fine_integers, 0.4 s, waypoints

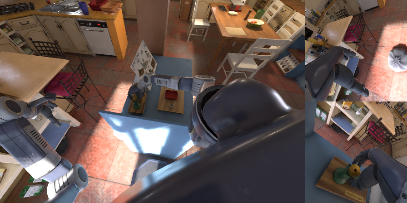R 564 -219 993, -1 -1 -100, 69 72 -1, 37, tips 16 21 124, 24 73 126, 6 73 125, -10 43 56, -22 42 51. L 545 189 1210, 0 0 -100, -100 0 0, 96, tips 15 12 123, 21 -106 124, 4 -106 125, -13 -107 122, -28 -104 102. Base. Head -36 56. Camera 92 -43 1663, 46 -33 -83, -58 -81 0
56385,-21948,99256,-11724,-29099,141,3726,1606,2058,12438,2419,7310,12569,570,7258,12534,-1037,4261,5603,-2189,4186,5101,54469,18888,120969,22205,-22210,-26,9600,1501,1198,12309,2112,-10566,12424,401,-10619,12530,-1257,-10691,12154,-2817,-10436,10223,0,0,0,-6198,9706

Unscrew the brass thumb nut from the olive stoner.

56394,-21674,99235,-18863,-25048,110,3954,1498,1921,12437,2418,7419,12567,569,7364,12535,-1032,4027,6231,-2143,4073,5513,54548,18951,120887,22206,-22207,-13,9600,1501,1198,12309,2112,-10566,12424,401,-10619,12530,-1257,-10691,12154,-2817,-10436,10223,-5,-3,-2,-6184,9700
